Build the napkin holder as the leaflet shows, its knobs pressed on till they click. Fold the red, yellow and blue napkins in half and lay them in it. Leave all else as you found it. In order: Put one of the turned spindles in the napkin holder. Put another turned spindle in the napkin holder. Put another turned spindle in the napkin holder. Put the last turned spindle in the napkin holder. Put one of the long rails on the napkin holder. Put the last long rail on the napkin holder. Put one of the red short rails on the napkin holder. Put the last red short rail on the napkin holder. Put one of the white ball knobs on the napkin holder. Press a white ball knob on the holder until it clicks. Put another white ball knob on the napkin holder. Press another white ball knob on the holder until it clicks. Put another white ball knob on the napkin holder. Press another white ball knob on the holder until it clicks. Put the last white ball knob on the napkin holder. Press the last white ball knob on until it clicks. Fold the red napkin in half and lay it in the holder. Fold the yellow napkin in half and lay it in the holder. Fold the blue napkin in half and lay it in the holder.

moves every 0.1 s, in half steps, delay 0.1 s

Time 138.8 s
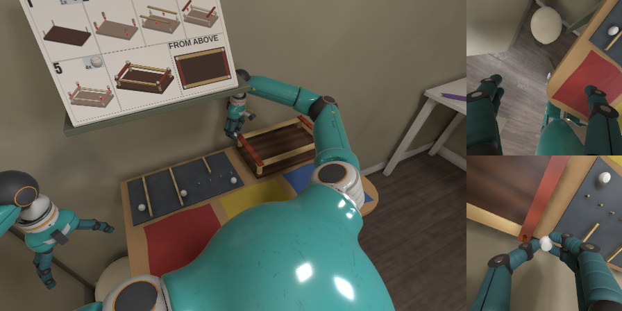C544 R496652443489599497442491419011t500486645i512515646m488513646e571611419 L405635313500600500560500580126t500575645i512426647m488426647e390586240

R517500519504500494500
R515500519504500494500
R515500519504500494500
R513500517502500494500
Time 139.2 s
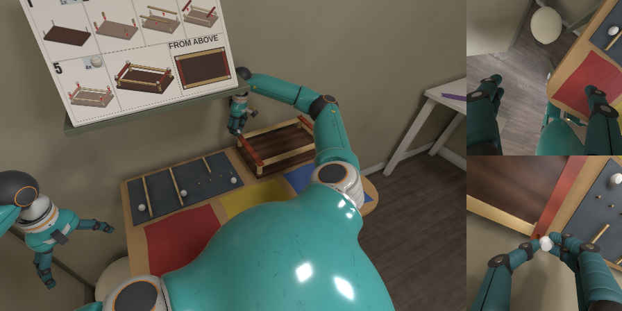C544 R500652448493600500441496419011t500486645i512515646m488513646e570610419 L405635313500600500560500580126t500575645i512426647m488426647e390586240

R509500512502500496500
hold
hold
hold
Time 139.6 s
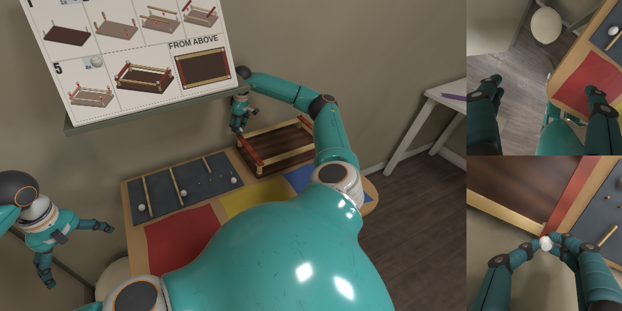C544 R502652450496600501441498419011t500486645i512515646m488513646e570610419 L405635313500600500560500580126t500575645i512426647m488426647e390586240

R500502498498500500500
R500504498498500502500
R500506500498500502500
R500506500498500502500
R500506500
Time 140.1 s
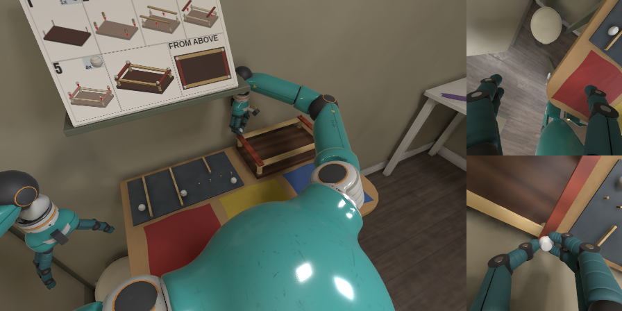C544 R502652450495600500441497419011t500486645i512515646m488513646e571610419 L405635313500600500560500580126t500575645i512426647m488426647e390586240

R500506500498500500500
R500506500
R500508500
R500506500
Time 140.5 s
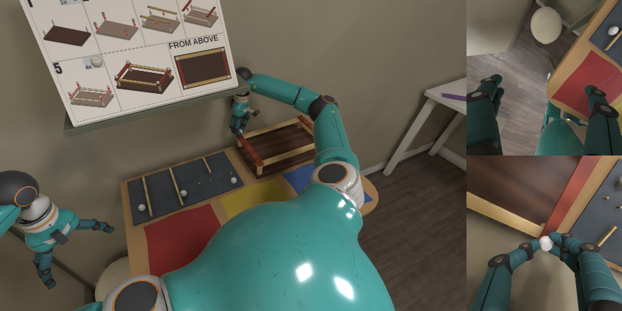C544 R501654450494600498441495419011t500486645i512515646m488513646e571611419 L405635313500600500560500580126t500575645i512426647m488426647e390586240

R500506500
hold
hold
hold
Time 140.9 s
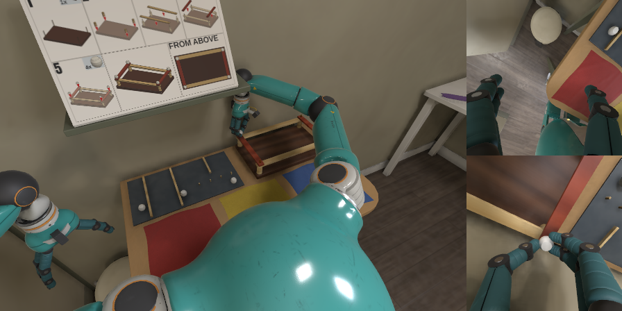C544 R501655450494600498441495419011t500486645i512515646m488513646e571611419 L405635313500600500560500580126t500575645i512426647m488426647e390586240

Rt500503499i500497499m500497499
Rt500499500i500499500m500499500
Rt500498500i500502500m500502500
Rt500498500i500503500m500503500
Rt500498500i500504500m500504500
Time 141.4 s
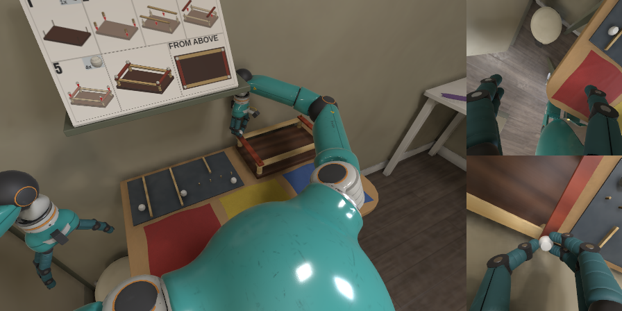C544 R501655450494600498441495419014t500484645i512516646m488515646e571611419 L405635313500600500560500580126t500575645i512426647m488426647e390586240

Rt500498500
Ri500501500m500503500
Rt500499500
Rt500498500
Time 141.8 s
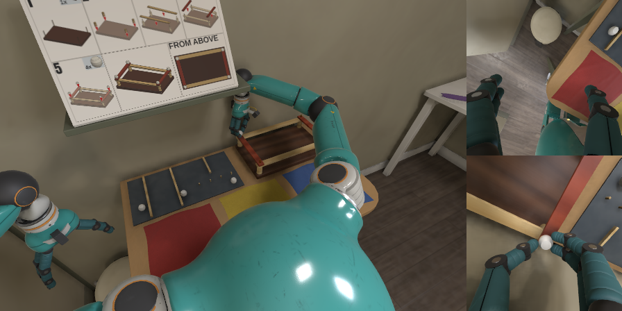C544 R501655450494600498441495419021t500481645i512519646m488519646e571611419 L405635313500600500560500580126t500575645i512426647m488426647e390586240

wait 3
R500498500t500503500i500496500m500496500
Rt500504500m500495500
R500498500i500496500
R502498500t500504500i500498500m500495500
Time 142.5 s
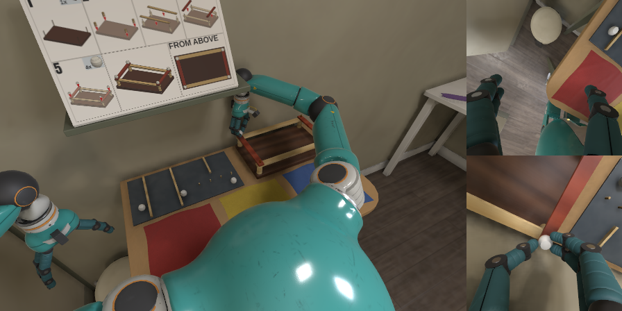C544 R501655450494600498441495419017t500483645i512517647m488516647e571611419 L405635313500600500560500580126t500575645i512426647m488426647e390586240

Rt500505498i500496498m500496498
R500498500t500516493i500487495m500487495
Rt500521489i500483492m500483492
Rt500520490i500484493m500484493
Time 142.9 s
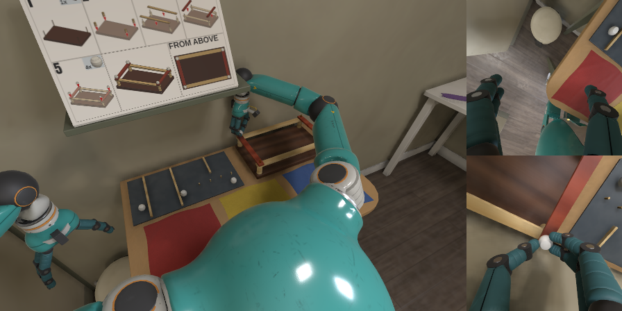C544 R501654450494600498441495419013t500485645i512515646m488514646e571611419 L405635313500600500560500580126t500575645i512426647m488426647e390586240

Ri500484494
hold
R500500498t500520491m500486495
hold
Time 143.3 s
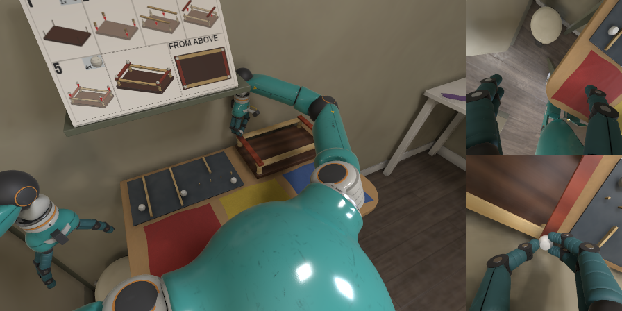C544 R502654450494600498441495419011t500485644i512514646m488512645e571611419 L405635313500600500560500580126t500575645i512426647m488426647e390586240

hold
R500502498
R500504498
R500506500t500523488i500483493m500485493
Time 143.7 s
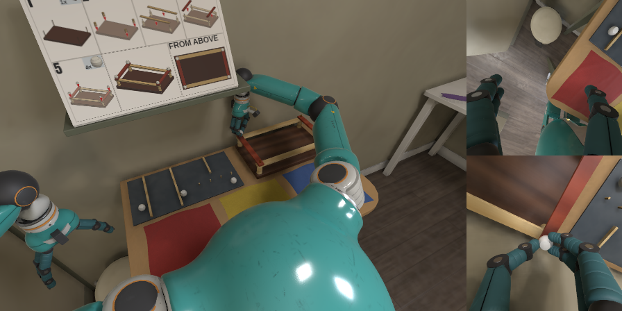C544 R502655450494600499441495419011t500485644i512514646m488512646e571611419 L405635313500600500560500580126t500575645i512426647m488426647e390586240

R500506500t500526486i500480491m500483492
R500506498t500528484i500478490m500480491
R500508498
R500510498
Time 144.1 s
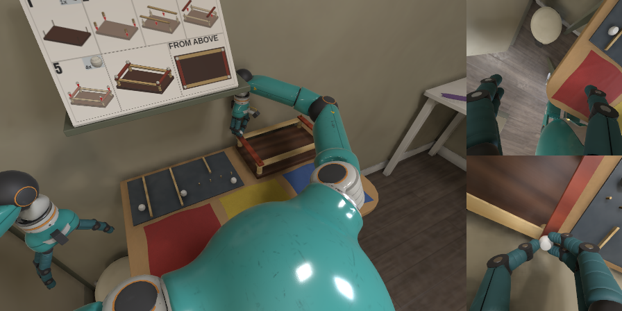C544 R501655450494600499441495419010t500486644i512514646m488512645e571612419 L405635313500600500560500580126t500575645i512426647m488426647e390586240

hold
hold
hold
R500506500
Rt500525487
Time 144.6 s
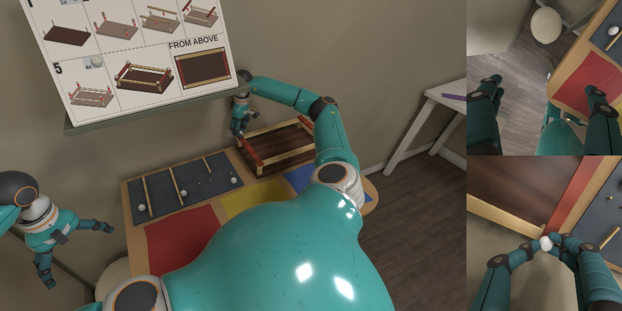C544 R501656450494600499441495419009t500487643i512514646m488512645e571612419 L405635313500600500560500580126t500575645i512426647m488426647e390586240

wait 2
Rt500513494i500488496m500490496
R500504500t500500499i500499500m500499500
R502500500t500499500i500501500m500501500
R502498500t500498500i500502500m500502500
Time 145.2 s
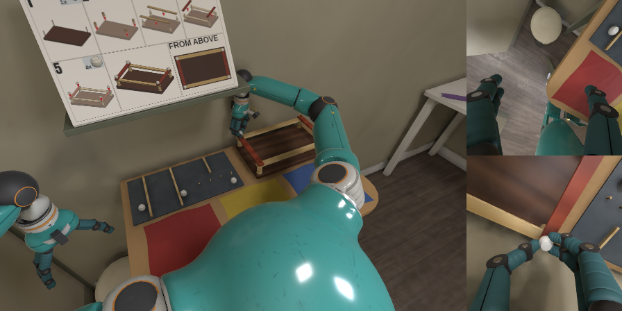C544 R501656450494600498441495419012t500484644i512515646m488513646e571612419 L405635312500600500560500580126t500575645i512426647m488426647e390586240

R502496500
R500492500
R500490500
R500492500
